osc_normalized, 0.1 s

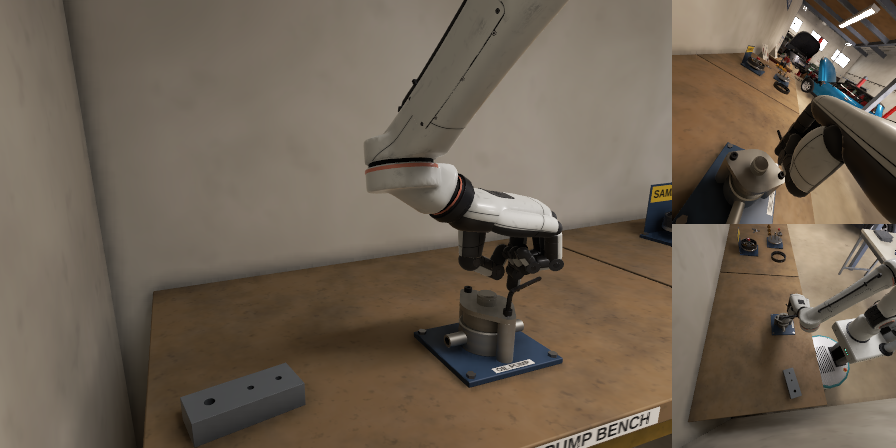R 507 -203 124, 2 -33 -94, -22 -92 32, 0, tips 30 62 114, 25 66 176, 9 62 105, -14 57 94, -32 55 85. Base. Camera 56 340 399, 85 -45 -26, -47 -88 -3

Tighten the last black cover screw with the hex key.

[-0.090, 0.012, -0.004, 0.000, 0.000, 0.000, 1.00, 0.000, 0.000, 0.000, 0.000, 0.016, 0.007, 0.000, 0.000, 0.000, 0.000, 0.000, 0.000, 0.000, 0.000, 0.000, 0.000, 0.000, 0.000]
